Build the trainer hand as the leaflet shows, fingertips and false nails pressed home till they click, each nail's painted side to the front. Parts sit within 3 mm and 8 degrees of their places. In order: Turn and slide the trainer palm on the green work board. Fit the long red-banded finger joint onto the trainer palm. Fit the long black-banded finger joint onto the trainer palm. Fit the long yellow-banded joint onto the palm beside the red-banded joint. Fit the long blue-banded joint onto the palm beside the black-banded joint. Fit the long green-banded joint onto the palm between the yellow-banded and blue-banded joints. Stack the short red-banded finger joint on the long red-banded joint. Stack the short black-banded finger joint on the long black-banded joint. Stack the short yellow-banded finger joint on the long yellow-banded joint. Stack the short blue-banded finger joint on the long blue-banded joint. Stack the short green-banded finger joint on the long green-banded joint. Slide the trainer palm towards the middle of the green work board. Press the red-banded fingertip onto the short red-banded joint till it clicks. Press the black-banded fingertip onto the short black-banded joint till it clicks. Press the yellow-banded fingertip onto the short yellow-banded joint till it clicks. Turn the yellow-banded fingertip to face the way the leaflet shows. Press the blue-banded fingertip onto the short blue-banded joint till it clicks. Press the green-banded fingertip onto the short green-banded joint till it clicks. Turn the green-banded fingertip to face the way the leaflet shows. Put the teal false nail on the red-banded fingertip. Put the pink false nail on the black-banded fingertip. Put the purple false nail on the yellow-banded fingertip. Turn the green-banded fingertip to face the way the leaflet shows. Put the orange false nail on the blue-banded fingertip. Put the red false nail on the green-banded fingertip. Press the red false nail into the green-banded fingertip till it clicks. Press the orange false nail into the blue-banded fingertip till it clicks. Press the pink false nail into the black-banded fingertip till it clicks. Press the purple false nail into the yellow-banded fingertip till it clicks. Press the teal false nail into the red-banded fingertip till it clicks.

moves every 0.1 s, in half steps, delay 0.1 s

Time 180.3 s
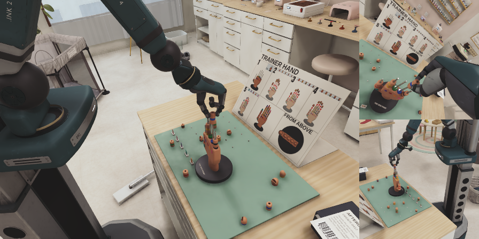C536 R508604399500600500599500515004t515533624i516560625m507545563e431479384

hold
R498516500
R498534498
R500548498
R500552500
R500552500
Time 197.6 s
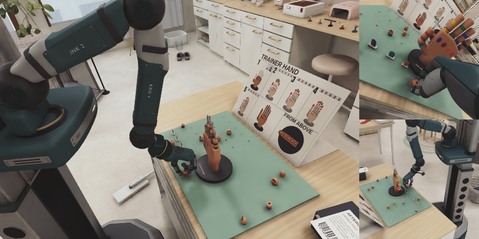C536 R481662397500600500599500516007t515529624i516560625m506543572e472523391

R502458502m500500497
R509432507500498500500m500500497
R515414515500496500500i502490497m500500497
R518402519500496500500
R518398519500496500500m500500497
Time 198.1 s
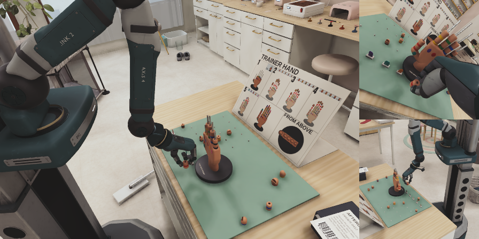C536 R484647399500600500598499518006t515530624i516560625m506544568e461504391

R518396519500496500500
R520396518500494502500m500500497
R520396520
R522398522500494500500t503510498m500501497
R526400526500494500500
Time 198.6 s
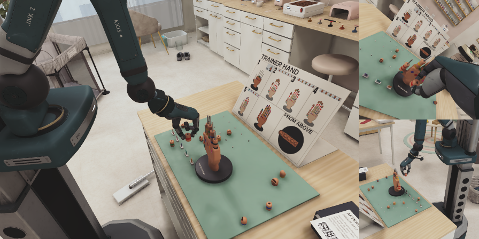C536 R489620404500600500598500522006t515530624i516560625m506544565e435481388

R531404529500494500500
R533420533500494500500
R533440533500494500500
R531468529500496502500
R526492526500496500500
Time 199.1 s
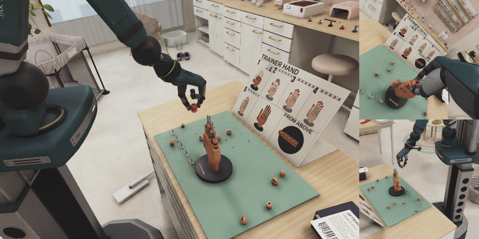C536 R497599411500600500596500527007t516530624i516560625m506545563e421475386

R527520528500496500500
R529546530500494500500
R522572524
R513588515
R505578506
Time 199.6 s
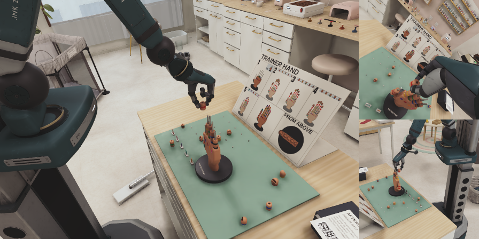C536 R503610417499600500595501531007t516530624i516560625m506545563e436483392

R500560502
R500532500
hold
hold
hold
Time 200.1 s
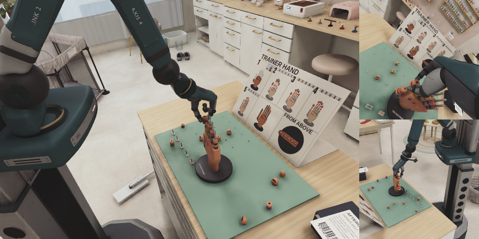C536 R503621418500600500595500531007t516530624i516560625m506545563e443487394

hold
R500506500
R500514500
R500520500
R500518500
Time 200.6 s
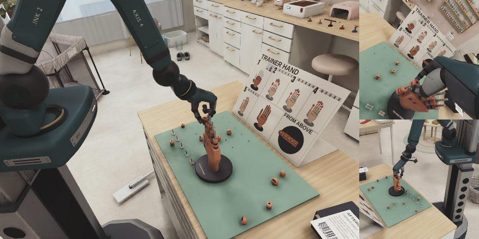C536 R503623418500600500595500531007t516530624i516560625m506545563e445489395

R500510500
hold
Rt502510497i501491497
hold
R500504500
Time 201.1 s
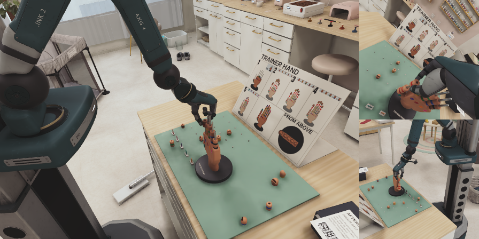C536 R503624418500600500595500531007t516530624i516560625m506545563e446490395

R500518498
R500532498
R500534500
R500526500
R500514500
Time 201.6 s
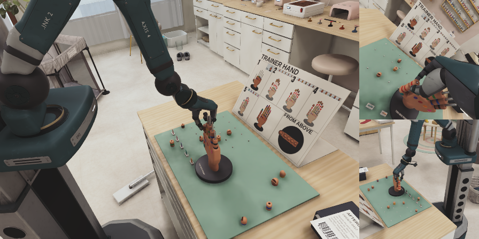C536 R503631418500600500595500531007t516530624i516560625m506545563e451494397

hold
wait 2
Rt500505499i500495499
Rt500499500i500499500
Rt500498500i500502500
Rt500496500i500504500
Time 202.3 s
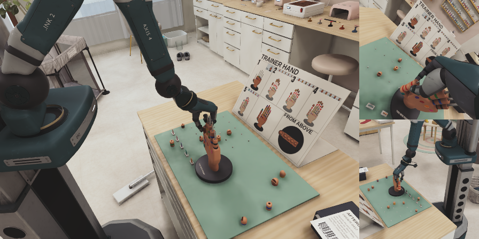C536 R503631418500600500595500531009t516529624i516561626m506545563e451495397

hold
Ri500504500m500500501
Rt500501500m500500502
Ri500502500m500499507
R498492502t499501500m500499505
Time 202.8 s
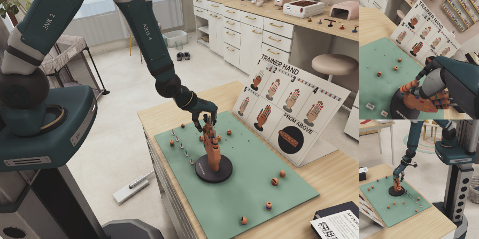C536 R504631418500600500595500531014t516526624i516566626m506545564e451495397

R495480509502498500500i499501500m500498505
R486478527502496500500m500498504
R476490550504492502500m500499504
R470510569506490501500
R465528581506488501500
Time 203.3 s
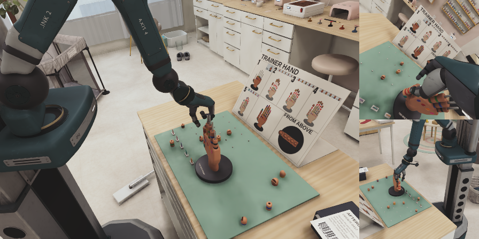C536 R500628425500600502594500534012t515527624i515567626m507542572e448493401

R462540588506486503500m500501501
R460546590506486503500m500501501
R462550588508488503500m500501501
R461552586508488503500m500501501
R461554586508488503500
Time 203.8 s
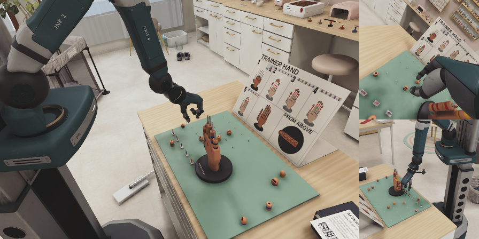C536 R491639447496600507590500545013t515527624i515567626m507543573e450503416

R461554584506488503500
R467548575506490503500
R471538561506492501500
R479526540504494502500
R490512521
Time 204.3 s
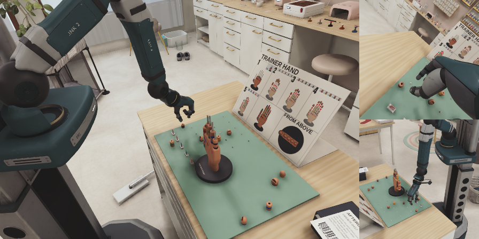C536 R483652465493599511585500553013t515527624i515567626m507543574e450514429

hold
hold
hold
R493522507500498500500
R489544513500496500500
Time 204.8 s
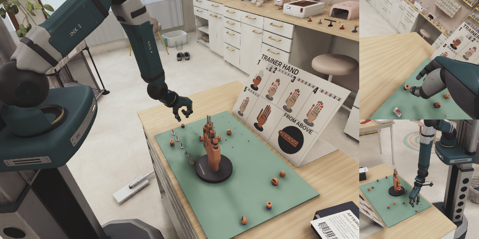C536 R481654467493599512585500553013t515527624i515567626m507543574e450516430

R491554511
R496548504
R498530500
hold
hold
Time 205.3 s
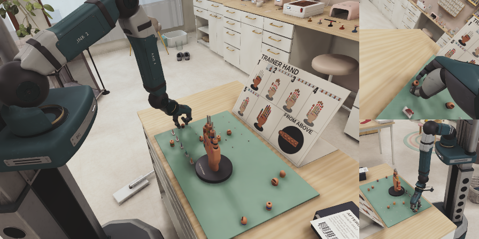C536 R480664469492599512584500555013t515527624i515567626m507543574e452525434

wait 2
Rt500505500i500494500
hold
Ri501494500
Rt500504500i501493500
Rt500504500i501494500
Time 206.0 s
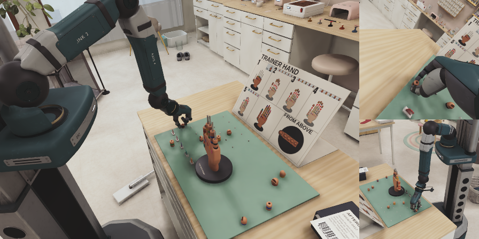C536 R480663468492599512584500555006t515532624i516561626m507543574e452525434

Rt500504500i501493500
Rt500503499i500496498
Rt500507498i501492497m500500498
Rt501511496i502489495m500500497
Rm500500497
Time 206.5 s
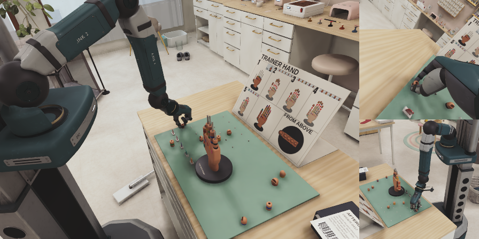C536 R480663468492599512584500555003t515533625i516558626m507544573e452525434

R502498498t501512496i502489496m500500497
R501480492500502500500m500500497
R502460482500504500500t501511497m500500497
R504442455500508500500
R506434431500514500500m500500497
